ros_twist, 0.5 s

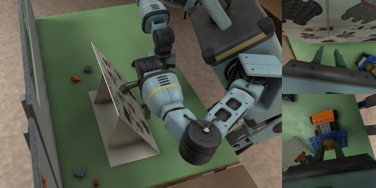R 336 -35 80, 0 0 -100, -99 11 1, 30. L 418 215 132, 0 -1 -100, -1 -100 1, 36. Base. Camera 495 1019 981, -5 -73 -69, -100 6 1

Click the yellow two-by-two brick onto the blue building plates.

right_twist: {linear: {x: 0.000, y: 0.001, z: -0.010}, angular: {x: 0.00, y: 0.00, z: 0.00}}
right_gripper: {position: 0.000}
left_twist: {linear: {x: 0.000, y: 0.000, z: 0.000}, angular: {x: 0.00, y: 0.00, z: 0.00}}
left_gripper: {position: 0.036}
cmd_vel: {linear: {x: 0.000, y: 0.000}, angular: {z: 0.000}}
